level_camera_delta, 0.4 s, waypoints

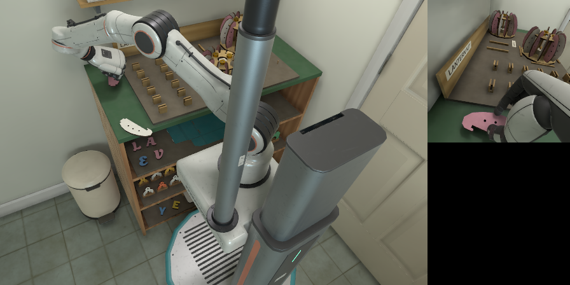R -379 793 1062, -17 91 37, 96 6 29, 10, tips 21 44 176, 22 88 178, 9 64 89, -15 61 79, -31 60 72. Base. Camera 1699, 5 75 65, 100 -7 0

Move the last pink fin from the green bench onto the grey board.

R517488460490449516490t501513496i502488497m500500500r500500500l501500500 B500500500
